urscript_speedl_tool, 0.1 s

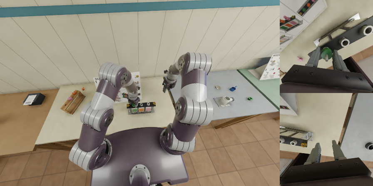R 228 643 472, 0 100 0, 89 0 45, 38. L -52 726 379, 0 100 -1, 79 0 -61, 42. Base. Camera 1711, 0 82 57, 100 0 0

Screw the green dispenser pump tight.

speedl(in_tool([0.000, 0.000, 0.000, 0.00, 0.00, 0.00]), a=5) # right
rq_move(151) # right
speedl(in_tool([0.006, 0.006, -0.002, 0.00, -0.02, -0.18]), a=5) # left
rq_move(142) # left
set_base([0.000, 0.000, 0.00])
